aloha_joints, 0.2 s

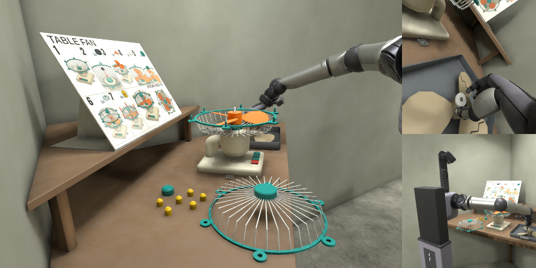R joints 143 87 15 74 -53 -37 -45, 458 -515 816, 3 1 -100, 98 18 3, 22, tips 12 15 105, 12 63 105, 5 36 62, -8 34 55. Torso joints 716. Base. Camera 349 541 1096, 30 -92 -27, -95 -30 -4
[2.499, 1.517, 0.254, 1.283, -0.925, -0.653, -0.777, 0.27, 0.012, 0.015, 0.105, 0.012, 0.063, 0.105, 0.005, 0.036, 0.062, -0.008, 0.034, 0.055, 0.716, 0.000, 0.000, 0.000]

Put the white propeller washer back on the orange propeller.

[2.450, 1.496, 0.255, 1.279, -0.864, -0.620, -0.814, 0.27, 0.012, 0.015, 0.105, 0.012, 0.063, 0.105, 0.005, 0.036, 0.062, -0.008, 0.034, 0.056, 0.716, 0.000, 0.000, 0.000]
